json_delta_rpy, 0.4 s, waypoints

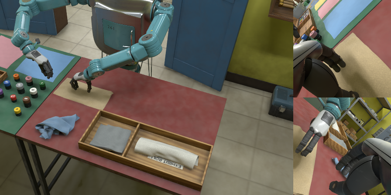R 569 -215 885, 12 32 -94, 34 88 34, 25, tips 15 27 124, 21 67 125, 4 67 125. L 511 -53 798, -1 0 -100, 2 100 0, 56, tips 15 -11 124, 21 -82 125, 4 -83 125. Base. Camera 1621 640 2025, -68 -20 -70, -34 94 6

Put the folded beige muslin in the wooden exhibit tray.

{"right": {"position": {"x": 2.5, "y": -2.5, "z": 0.6}, "rotation": {"roll": 0.0, "pitch": 0.1, "yaw": 0.9}, "thumb": {"thumb_x": 0.2, "thumb_y": 0.5, "thumb_z": 0.0}, "index": {"index_x": 0.0, "index_y": -0.6, "index_z": 0.0}, "middle": {"middle_x": 0.0, "middle_y": -0.6, "middle_z": 0.0}}, "left": {"position": {"x": -0.3, "y": 0.5, "z": -7.6}, "rotation": {"roll": -0.1, "pitch": -0.2, "yaw": 0.1}, "thumb": {"thumb_x": 0.2, "thumb_y": 0.3, "thumb_z": 0.0}, "index": {"index_x": 0.0, "index_y": -0.2, "index_z": 0.0}, "middle": {"middle_x": 0.0, "middle_y": -0.2, "middle_z": 0.0}}, "base": {"forward": 0.0, "left": -0.3, "turn_left": 0.0}}
